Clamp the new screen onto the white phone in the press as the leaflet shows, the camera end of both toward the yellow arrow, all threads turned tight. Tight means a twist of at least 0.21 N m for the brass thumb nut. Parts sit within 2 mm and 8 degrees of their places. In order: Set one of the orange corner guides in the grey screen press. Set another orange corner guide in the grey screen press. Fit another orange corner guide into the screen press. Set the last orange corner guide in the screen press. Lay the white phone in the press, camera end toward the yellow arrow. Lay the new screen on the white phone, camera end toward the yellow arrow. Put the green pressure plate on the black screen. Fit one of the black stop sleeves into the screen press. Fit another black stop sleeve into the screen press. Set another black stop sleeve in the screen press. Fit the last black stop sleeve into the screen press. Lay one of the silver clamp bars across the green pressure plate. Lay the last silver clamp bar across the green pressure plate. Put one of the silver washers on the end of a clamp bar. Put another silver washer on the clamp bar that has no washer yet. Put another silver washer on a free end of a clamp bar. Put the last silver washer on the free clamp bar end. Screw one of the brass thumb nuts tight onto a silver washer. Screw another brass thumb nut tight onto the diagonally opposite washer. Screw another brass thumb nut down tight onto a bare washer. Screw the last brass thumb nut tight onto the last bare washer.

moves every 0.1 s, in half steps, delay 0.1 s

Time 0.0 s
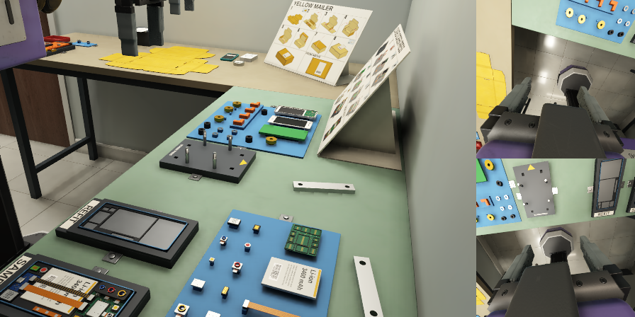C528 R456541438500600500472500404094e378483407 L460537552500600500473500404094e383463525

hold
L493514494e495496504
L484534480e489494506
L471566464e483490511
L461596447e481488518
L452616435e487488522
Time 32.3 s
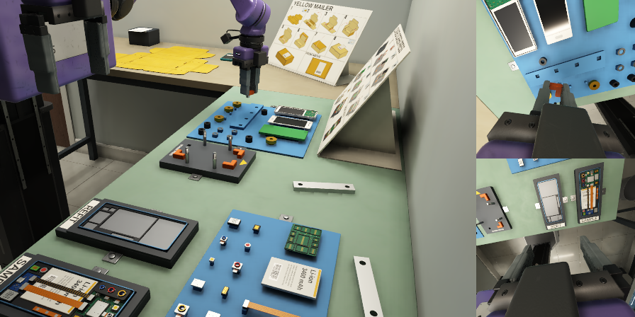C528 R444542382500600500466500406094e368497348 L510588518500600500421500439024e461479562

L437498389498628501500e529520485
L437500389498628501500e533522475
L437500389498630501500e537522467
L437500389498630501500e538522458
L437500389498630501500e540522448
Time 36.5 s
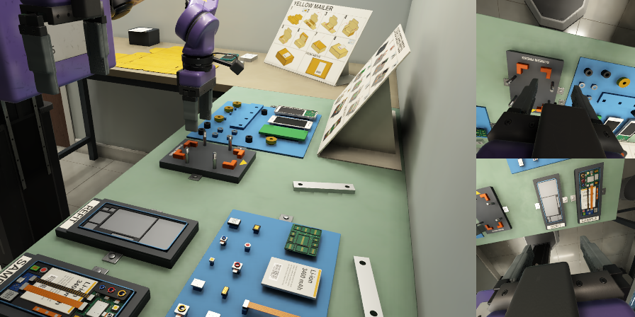C528 R444542382500600500466500406094e368497348 L482588462500600500533500595068e481495535

L615498606e491532602
L617500605500500500500
L618500607
L618502607
L618502607
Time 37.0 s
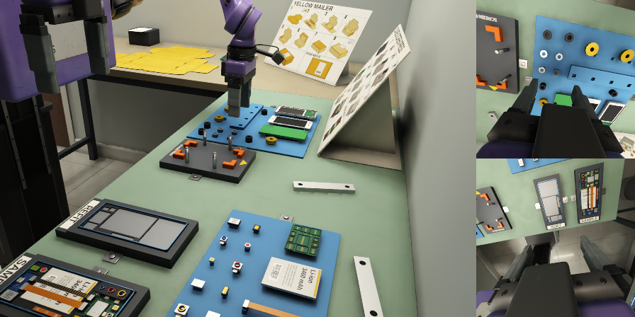C528 R444542382500600500466500406094e368497348 L506587484500600500533501595068e478501555

L617502605e489532545
L618502607e493530533
L618500607e498530522
L615502606e502528512
L605512597
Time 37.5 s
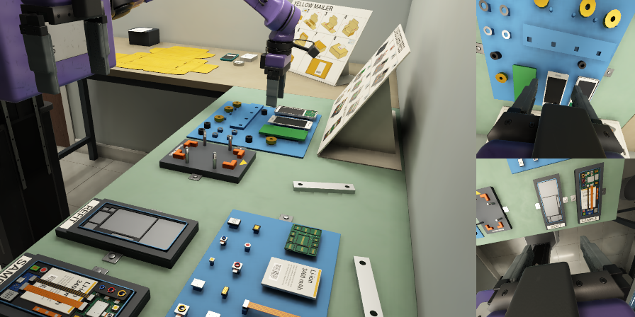C528 R444542382500600500466500406094e368497348 L531588507499600500533500594068e476507565

L591524583
L564536557
L537540531
L517532511
hold
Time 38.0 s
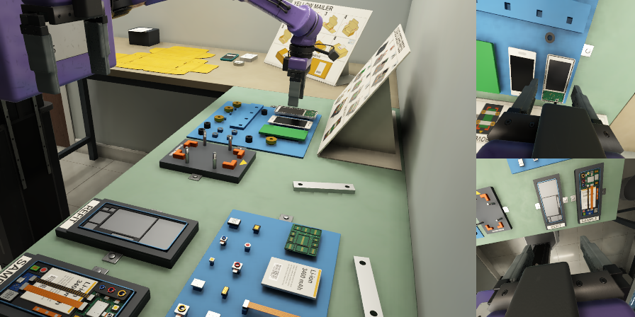C528 R445542382500600500466500406094e368497348 L546594521499600500533500595068e478513564

hold
hold
hold
L502514499
L504528499
L504536499
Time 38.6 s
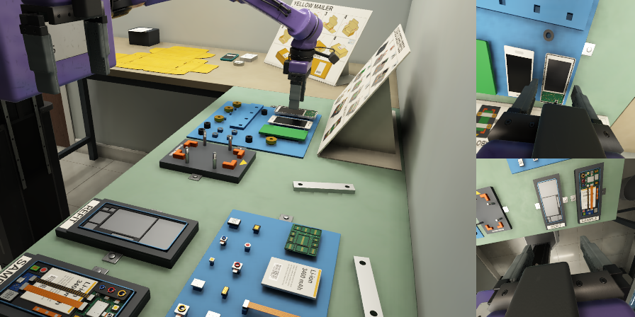C528 R444542382500600500466500406094e368497348 L546595521500600500533500595068e479514563

L504532500
L501522502
hold
hold
L500500500500500500460
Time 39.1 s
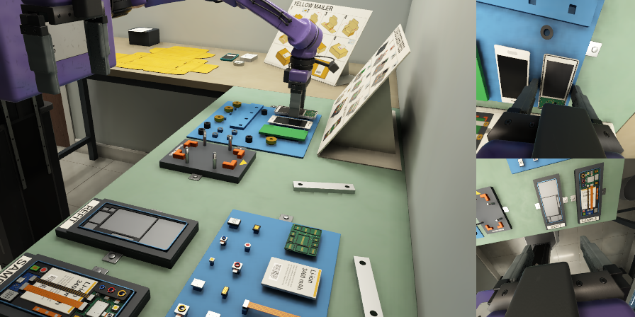C528 R445542382500600500466500406094e368497348 L547601521500600500533500595068e480516561

L500500500500500500460
L500500500500500500460
L500500500500500500490
L500500500500500500490
L500500500500500500490
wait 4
L500476500
L499452496
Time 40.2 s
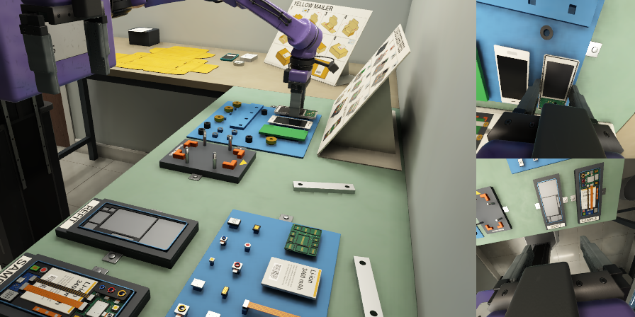C528 R444542382500600500466500406094e368497348 L547601521500600500533500595057e480516561

L488428485
L473422468e489470511
L451440437
L429466409
L413488390
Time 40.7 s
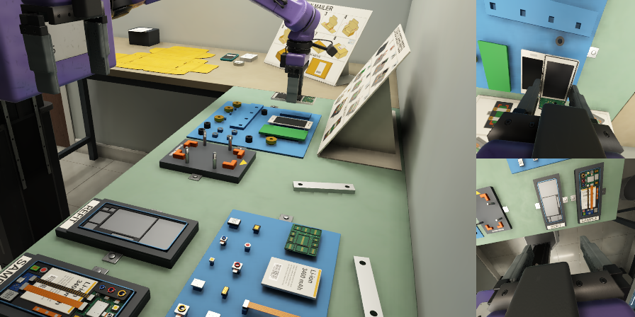C528 R444542382500600500466500406094e369497348 L542588514500600500532500595057e478511563

L409496383
L405500380e510476460
L405500380e514480452
L403500380
L405500380
